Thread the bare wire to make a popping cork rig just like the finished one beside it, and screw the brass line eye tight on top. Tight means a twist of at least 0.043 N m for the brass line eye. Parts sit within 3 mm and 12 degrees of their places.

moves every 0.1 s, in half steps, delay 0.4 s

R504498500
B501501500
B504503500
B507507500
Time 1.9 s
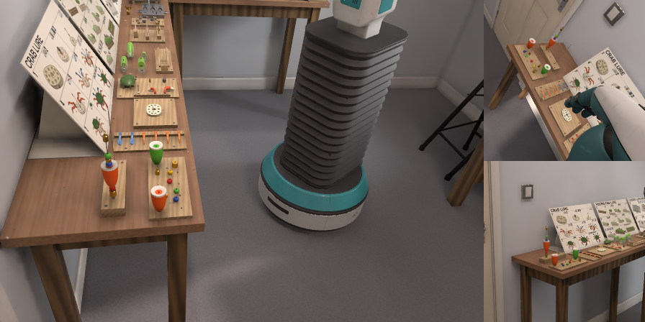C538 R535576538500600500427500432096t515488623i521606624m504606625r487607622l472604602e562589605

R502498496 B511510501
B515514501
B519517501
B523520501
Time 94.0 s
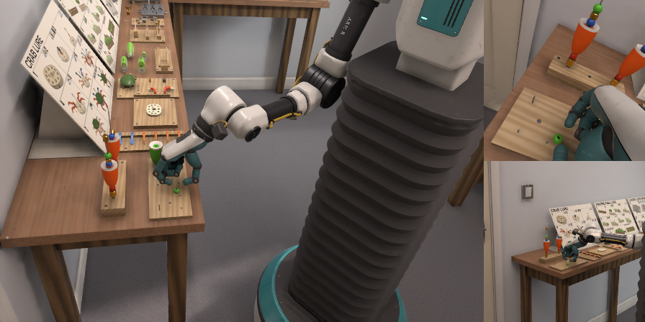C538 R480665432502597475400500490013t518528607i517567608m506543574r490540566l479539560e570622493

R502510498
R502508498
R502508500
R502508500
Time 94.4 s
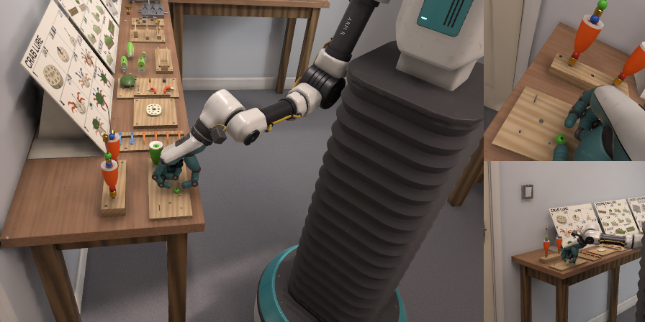C538 R480667431502597475400500490013t518528607i517567608m506543574r490540566l479539560e570622492

R502508500
R502506500
R502504500
R502504500
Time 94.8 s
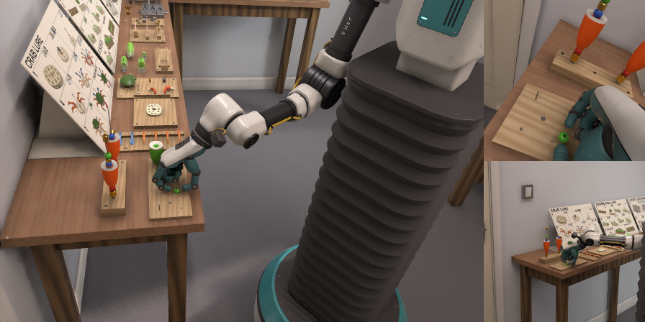C538 R480669431502597475400500490013t518528607i517567608m506543574r490540566l479539560e570622492

hold
R502496500
Ri500499500
hold
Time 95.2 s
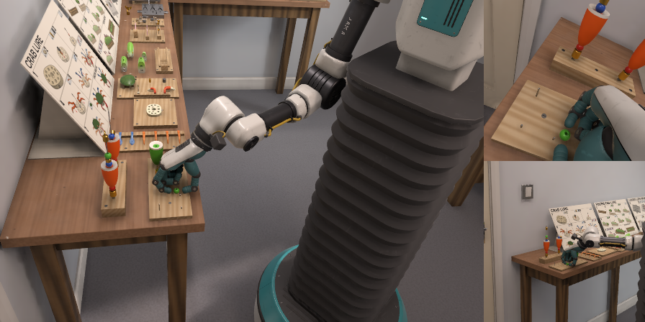C538 R480670431502597475400499490012t518528607i517567608m506543574r490540566l479539560e570622492

hold
hold
hold
Rt500505500i501495500
hold
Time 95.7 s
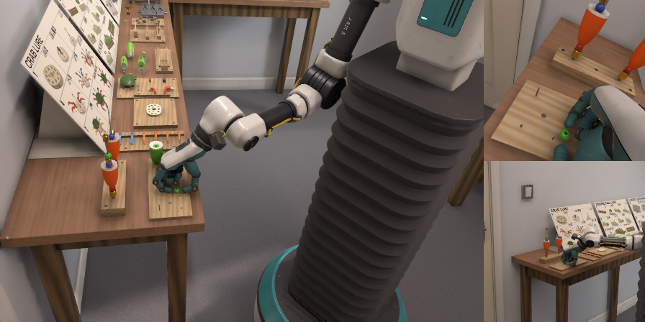C538 R480670432502597475400500490012t518527607i517566608m506543574r490540566l479539560e570622492

Ri501495500
Rt500502500i500495500
Rt500502500i500495500
Ri500495500
Rt500499499i500498499
Rt500501498i500498498m500500498r500500497l500500498
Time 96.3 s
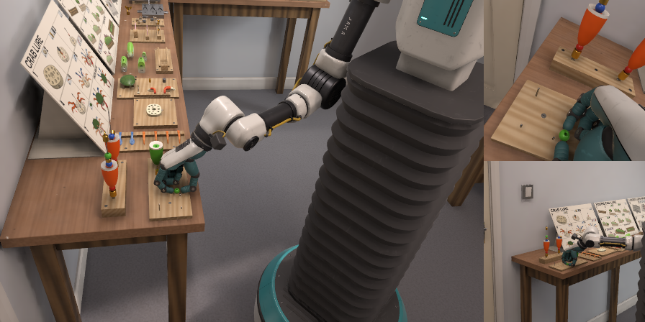C538 R480670431502597475400500490005t518532607i519561608m506543574r490540566l479539560e570622492

Rm500500497
Rt501504499i501497499m500500497r500500497l500500497
Rt500503499m500500497r500500497
Rm500500497l500501498
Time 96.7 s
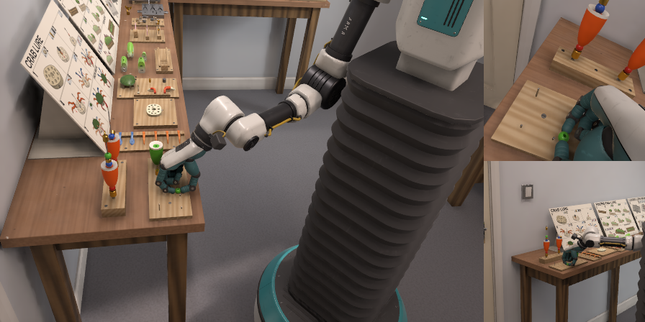C538 R480670431502597475400500490004t517532607i518557609m506543574r490540566l479539560e570622492

R500494498i500496498m500500497r500501498l500501498
R500488498
R498476500
R496462504
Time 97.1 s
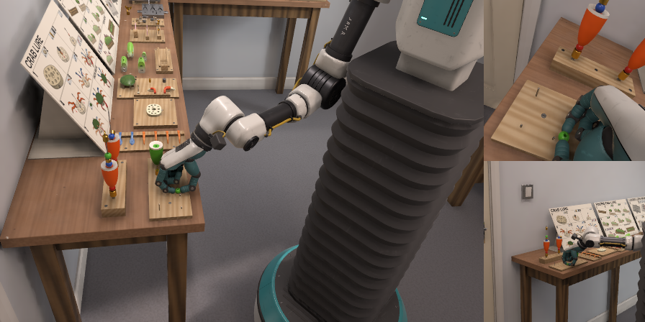C538 R480670431502597475400500490002t518533606i519557608m507543570r490540562l479539556e570622492

R483440511500502500500
R473420517500506500500
R461406524500510500500
R453402528500514500500
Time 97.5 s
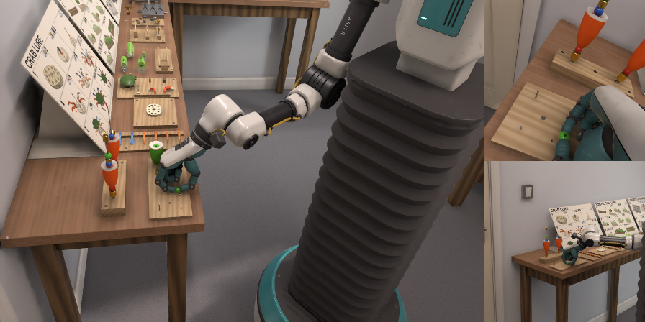C538 R479667432502597475400500491002t518533606i518557608m507543568r490541561l479540555e569622493

R445396527500516500500
R441394529500518500500
R438392531500518500500
R436398533500518498500
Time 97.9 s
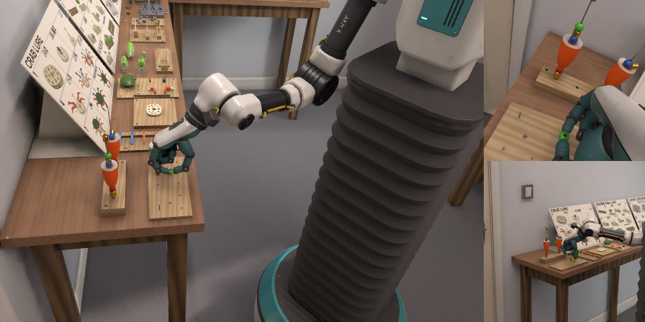C538 R474652435501597474400499495002t518533606i518557608m507543568r490541561l479540555e561620496

R434412533500516500500
R435430531500516500500
R439458525500512500500
R443478517
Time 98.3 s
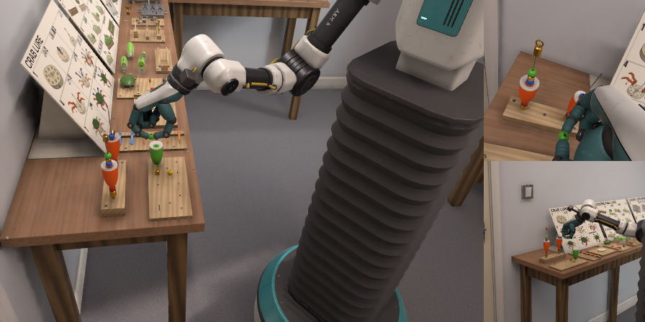C538 R460630442498596474400500509002t518533606i518557608m507543568r490541561l479540555e546613498

R455494512502502500500
R466500506
R482500503
hold
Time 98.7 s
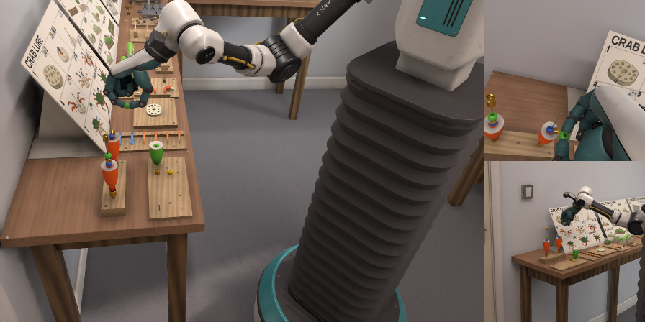C538 R448621447496596474401500517002t518533606i518557608m507543568r490541561l479540555e536606497

hold
hold
hold
hold
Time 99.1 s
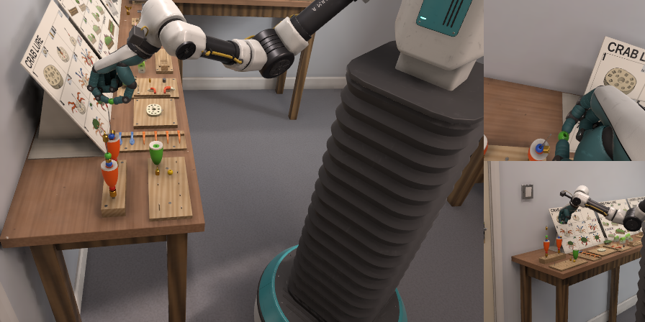C538 R442622448496597475401501517002t518533606i518557608m507543568r490541561l479540555e533604496

R502500496
R502502492
R500502490
R501500488
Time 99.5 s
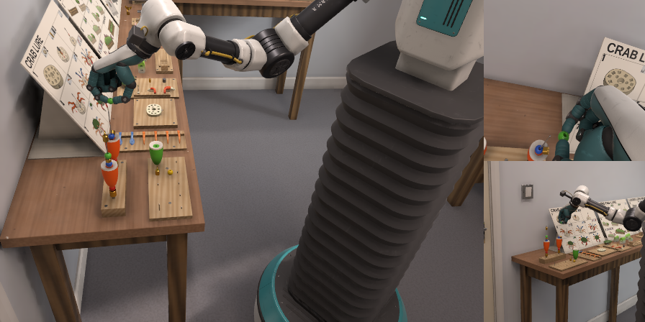C538 R442622449496597475401500517002t518533606i518557608m507543568r490541561l479540555e533604496

R499500488
R498502490
R500504494
R502506496
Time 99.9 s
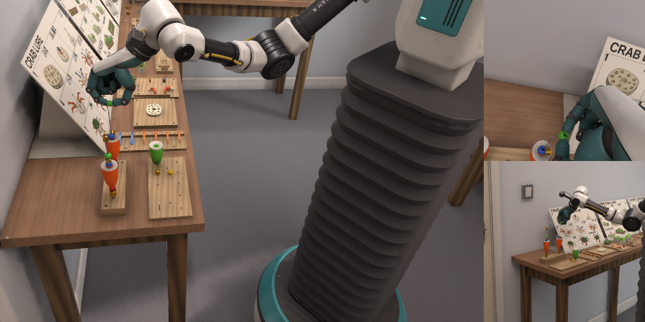C538 R442623447496597475401500517002t518533606i518557608m507543568r490541561l479540555e534604494

R502508498
R504510500
R504510500
R504508500
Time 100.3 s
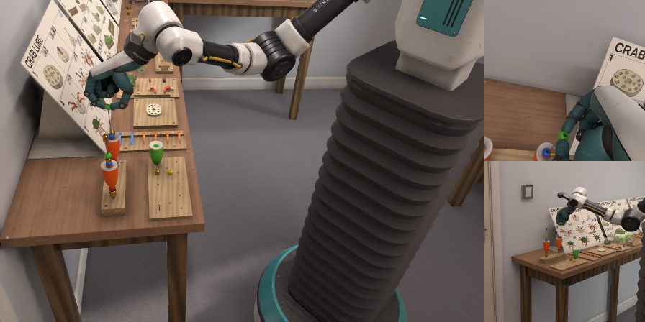C538 R441624445496597475401500517002t518533606i518557608m507543568r490541561l479540555e534604492

R502508500
R502508500
R504506498
hold
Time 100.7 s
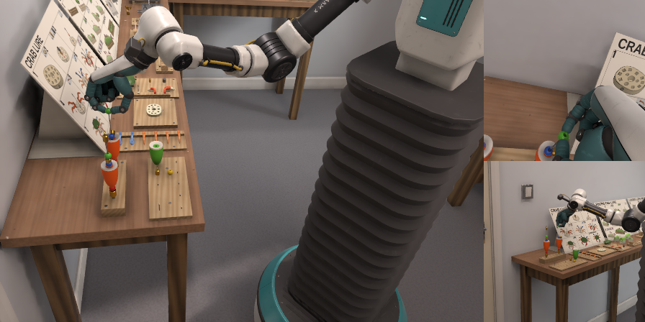C538 R441627445496597475401500517002t518533606i518557608m507543568r490541561l479540555e534605492

hold
hold
hold
hold
